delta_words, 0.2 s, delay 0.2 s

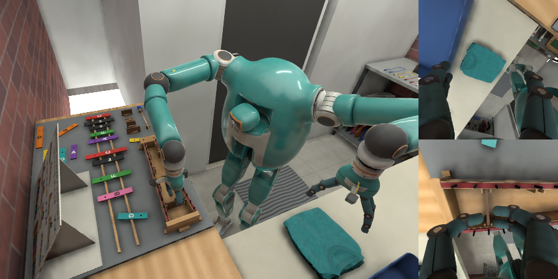R -67 749 542, 1 100 2, -43 -1 90, 14, tips 0 -16 129, 12 15 131, -12 15 130. L 381 532 377, 0 100 0, -77 0 63, 126, tips 0 75 145, 12 -74 147, -12 -74 147. Base. Camera 1646, 5 65 76, 100 -8 0

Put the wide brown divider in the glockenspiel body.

R left 27 up 30 away 47 tipaway 0 close 1t500501500i500500500m500500500 L right 0 B500500500
